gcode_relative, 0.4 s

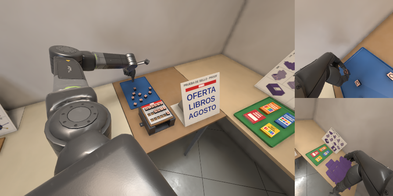R 539 -216 646, 0 0 -100, 100 0 0, 96, tips 15 -12 123, 21 106 124, 4 106 125, -13 107 122, -28 104 102. L 382 683 89, 0 0 -100, -37 -93 0, 5, tips 15 -32 124, 16 -59 125, 6 -44 69, -10 -40 61, -21 -40 55. Base. Head 52 47. Camera 42 66 624, 42 54 -73, 79 -61 0

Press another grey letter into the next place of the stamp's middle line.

T1 G91 G1 X-0.8 Y-0.4 Z0.2
T2 G91 G1 X-16.2 Y-62.7 Z37.9 A0.2 B0.0 C-33.5 S0.0
T2 M100 (middle) 0.1 -0.2 -2.7
T2 M100 (ring) 0.1 -0.9 -3.0
T2 M100 (little) -0.1 -0.6 -1.4
